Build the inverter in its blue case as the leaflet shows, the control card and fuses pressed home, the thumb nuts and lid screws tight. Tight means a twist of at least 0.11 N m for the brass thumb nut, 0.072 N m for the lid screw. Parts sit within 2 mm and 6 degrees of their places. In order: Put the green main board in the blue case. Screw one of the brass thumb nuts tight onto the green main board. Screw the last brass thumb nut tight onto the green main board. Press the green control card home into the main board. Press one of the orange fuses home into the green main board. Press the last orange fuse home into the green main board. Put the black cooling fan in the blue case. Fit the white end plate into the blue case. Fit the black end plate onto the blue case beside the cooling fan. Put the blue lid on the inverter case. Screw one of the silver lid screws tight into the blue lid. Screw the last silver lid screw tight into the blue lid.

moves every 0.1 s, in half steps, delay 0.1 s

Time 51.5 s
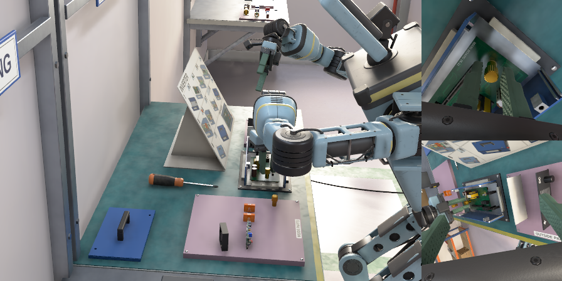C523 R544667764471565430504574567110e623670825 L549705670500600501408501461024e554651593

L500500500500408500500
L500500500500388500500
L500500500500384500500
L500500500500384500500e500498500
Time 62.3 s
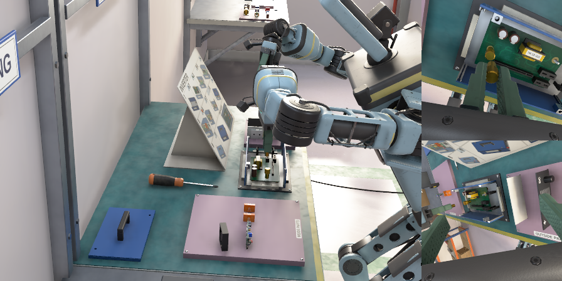C523 R544667764471565430504574567110e623669825 L547688675501600500478500598015e553632598

L492500576502426501500e488482571
L492500576502426501500e491486570
L493502577503426500500e493492575
L494514573501430498500e496498571
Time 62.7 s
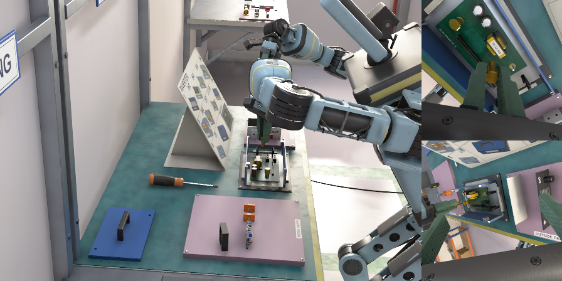C523 R544667764471565430504574567110e623669825 L545688692501600501430500571015e551629614

L493532565500438500500
L494544542502458501500
L498546519502480501500
L499530504
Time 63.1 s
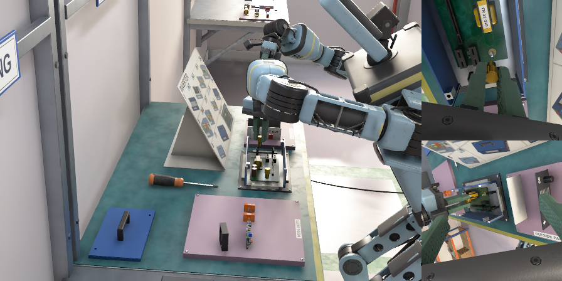C523 R544667764471565430504574567110e623669825 L544696701501600501411501545015e550632624

L500510500
L500500500500500500500
hold
hold
L501508498
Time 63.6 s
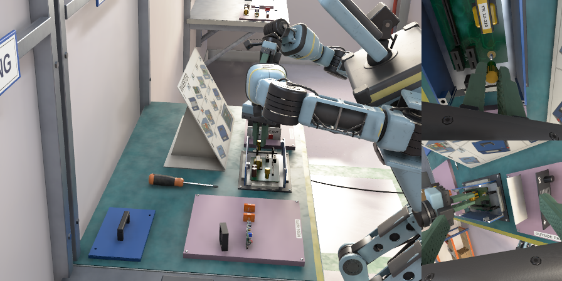C523 R544667764471565430504574567110e623669825 L544698702501600501410500544015e550633625

L501518498
L501520498501500498500
L500516500
L500510500
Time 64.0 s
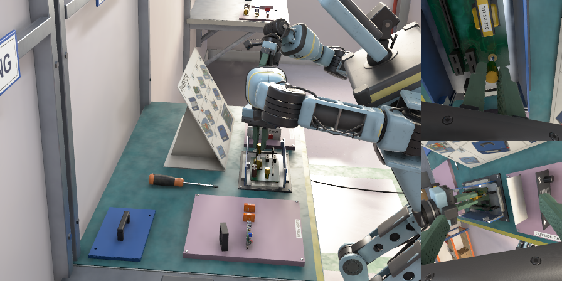C523 R544667764471565430504574567110e623669825 L544701701502600502410501544015e550635624

hold
hold
hold
L500506500
L498512499
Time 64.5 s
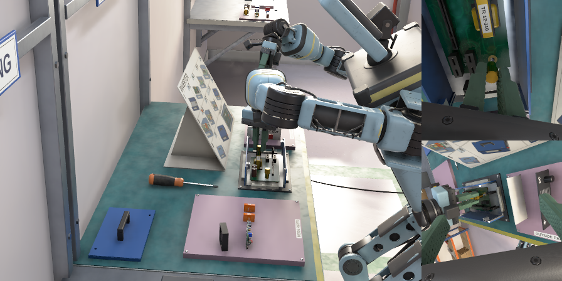C523 R544667764471565430504574567110e623669825 L545702701502600502410501544015e550636624

L500516500
L500514500
L500508500
hold
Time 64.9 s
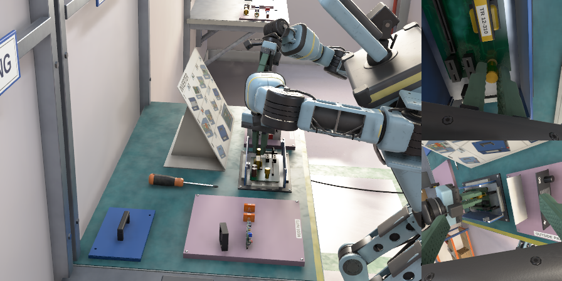C523 R544667764471565430504574567110e623669825 L544705701502600502410501544015e550637624

hold
L500502500500546500500
L500502500500592500500
L500502500500610500500
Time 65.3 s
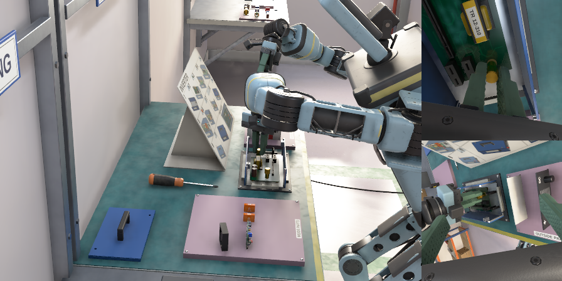C523 R544667764471565430504574567110e623669825 L544705701502600502430500571015e550638624

L500502500498612499500
L500502500498612499500
L500502500500612500500
L500502500500612500500
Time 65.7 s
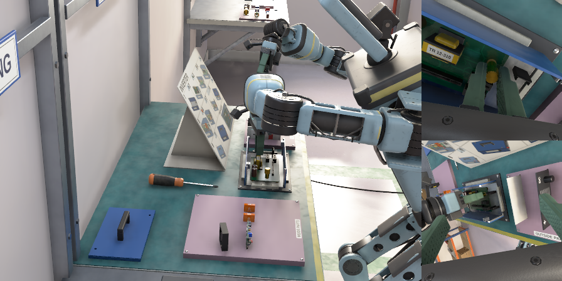C523 R544667764471565430504574567110e623669825 L544705702503600501506499600015e549641625

L500502500498612499500e500502503
L500502500498612499500
L500502500498612499500
L500502500498612499500
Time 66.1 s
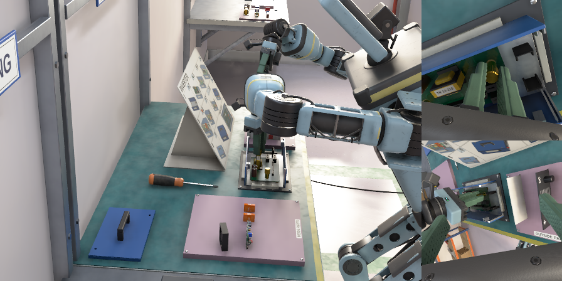C523 R544667764471565430504574567110e623669825 L544705702502600499578499563015e549642626

L501502498500612500500
L501502498501612498500
L501502498500614497500
L501502498498612499500e500502500
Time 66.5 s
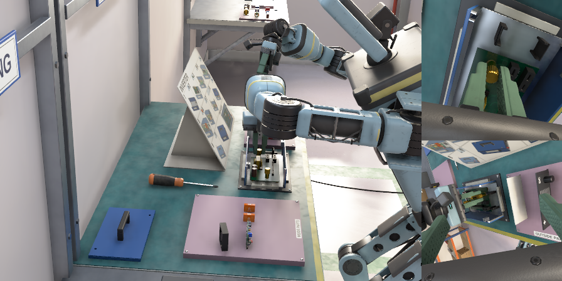C523 R544667764471565430504574567110e623669825 L544705702501600499599499484015e549644626

L501502498500612500500
L501502498498612499500
L501502498498612499500
L501502498498612499500
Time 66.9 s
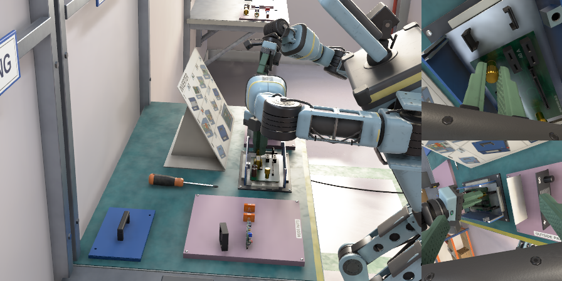C523 R544667764471565430504574567110e623669825 L545705702499600500554500416015e549644625

L501502498498612499500e500502497
L501502498498612499500
L500502500498612499500
L500502500498612499500
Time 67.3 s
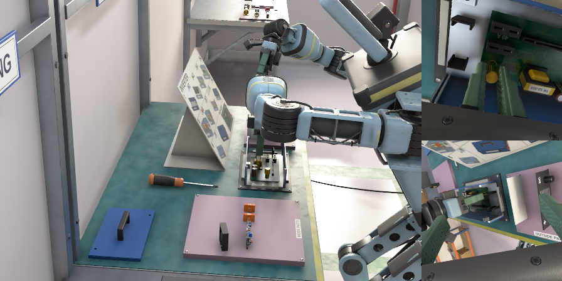C523 R544667764471565430504574567110e623669825 L545705701499600501474501403015e549645624

L500502500498612499500
L500502500498612499500e500498500
L500502500498604499500
L500502500498566499500
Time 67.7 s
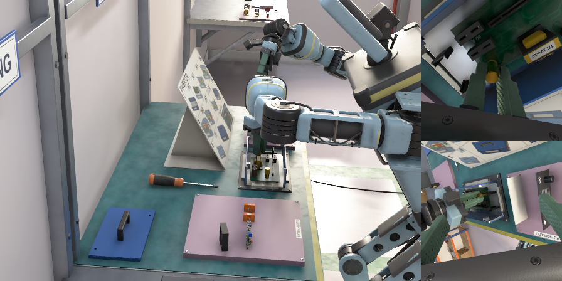C523 R544667764471565430504574567110e623669825 L544705701500600502412501452015e549645624

hold
L500502500500504500500
hold
hold
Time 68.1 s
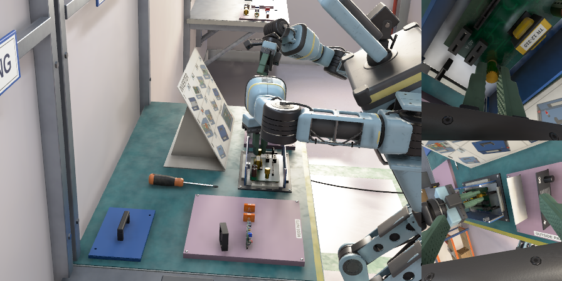C523 R544667764471565430504574567110e623669825 L544705701500600502407501463015e549646624

L500502500500498500510
L500502500500498500509
hold
hold
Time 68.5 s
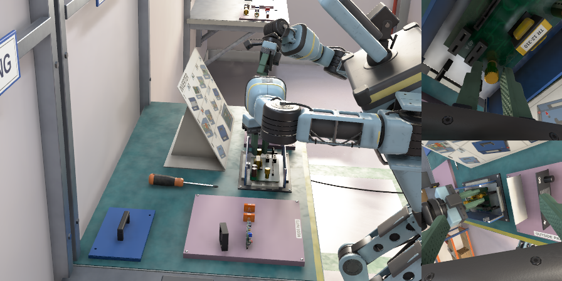C523 R544667764471565430504574567110e623669825 L544705701500600502407501462024e549646624

L500498500500492500500
L500498500500452500500
L499498502500408500500
L499498502500386500500
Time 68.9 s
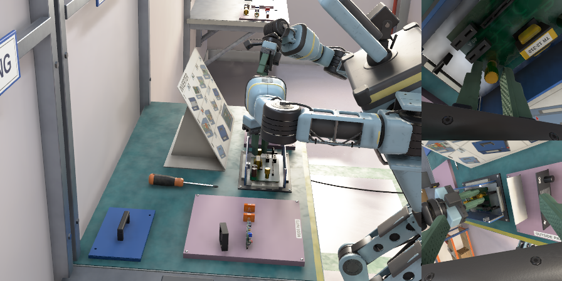C523 R544667764471565430504574567110e623669825 L544705701500600502426501433024e549646624

L500498500500382500500
L500500500500382500500e501490506
L500500500499382502500
L500500500499382502500
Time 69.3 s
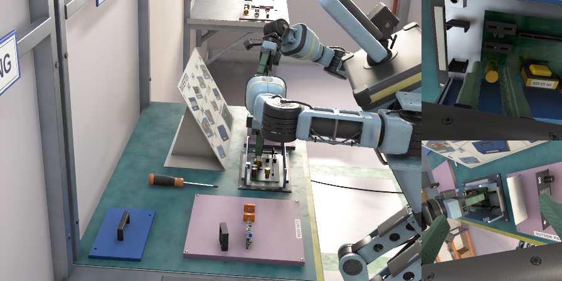C523 R544667764471565430504574567110e623669825 L544705701500600500505500400024e549644625

L500500500502382501500
L501500498502382501500
L501500498500384500500
L500500500500384500500e501492506
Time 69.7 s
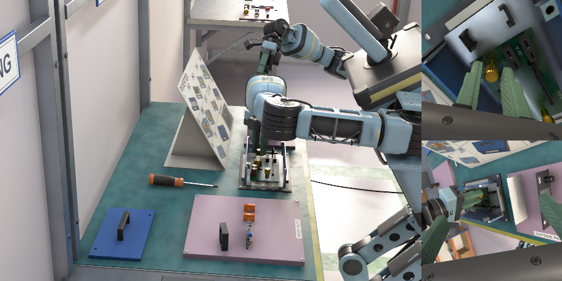C523 R544667764471565430504574567110e623669825 L544705701500600499580499440024e549644625

L500500500500382500500
L500500500500382500500
L500500500499382502500
L500500500499382502500
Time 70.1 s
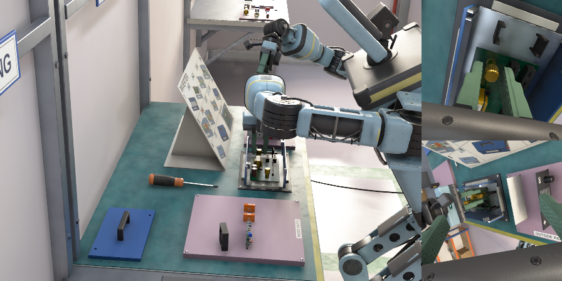C523 R544667764471565430504574567110e623669825 L544705701502600499597498523024e549643626

L502500501502382501500
L500500500502382501500e501488496
L500500500500382500500
L500498500500382500500
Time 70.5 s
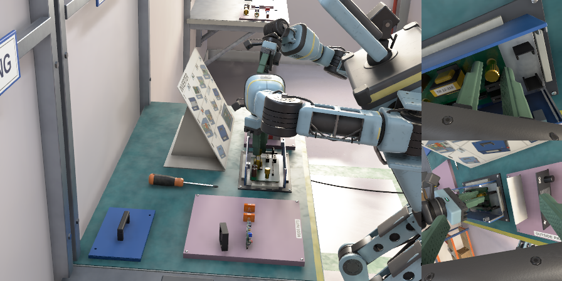C523 R544667764471565430504574567110e624669825 L545705701503600500544499590024e549641625

L500502500500384500500
L499500502499384502500
L500500500499382502500
L500498500500382500500e501486498
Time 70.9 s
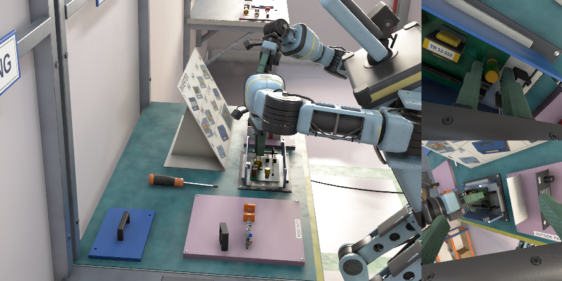C523 R544668764471565430504574567110e624669825 L545705701502600501459500591024e549640625

L500500500500390500477
L500500500500430500500
hold
hold
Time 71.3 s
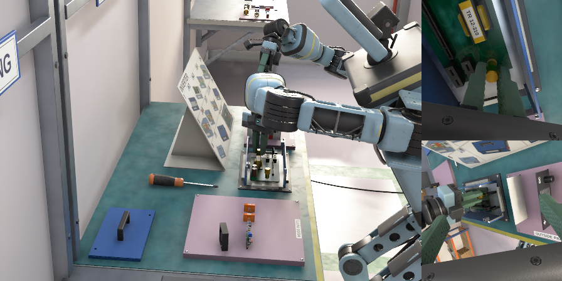C523 R544667764471565430504574567110e624669825 L545705702502600502419501558015e550638625

L500498500500500500500
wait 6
L500498500500550500500
L500498500500598500500
L500498500500616500500
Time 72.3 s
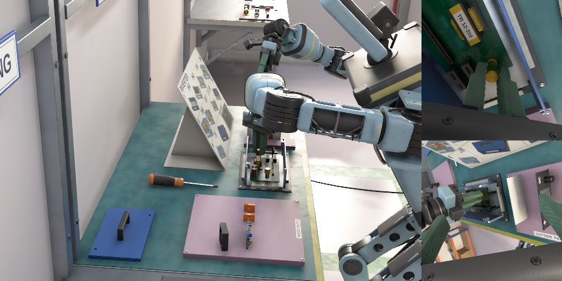C523 R544668764471565430504574567110e624669825 L545705702502600501444500583015e549639625

L500498500500616500500
L501498498498618499500
L501498498498618499500e500500503
L501498498500618497500
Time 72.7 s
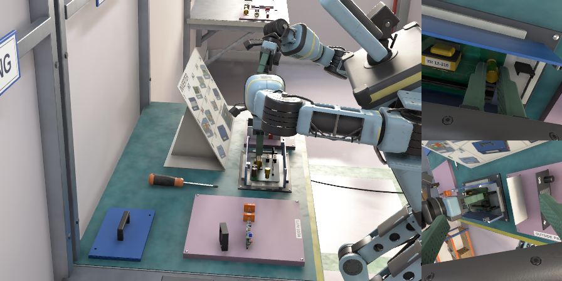C523 R544668764471565430504574567110e624669825 L545705702502600500527499596015e549641625

L501498498500618497500
L501498498498618499500
L501498498500618500500
L501498498500618500500
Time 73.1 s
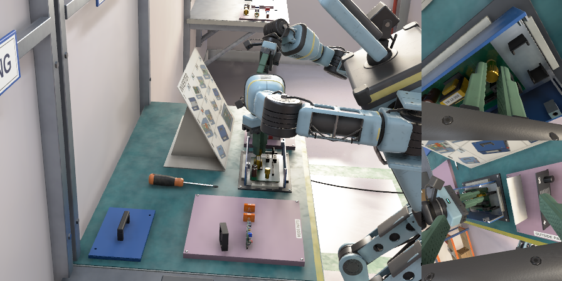C523 R544668764471565430504574567110e624669825 L545705702502600499592499540015e549643625

L498498499498618499500
L498498499498618499500
L500498500500618500500e500496500
L501498498500618500500
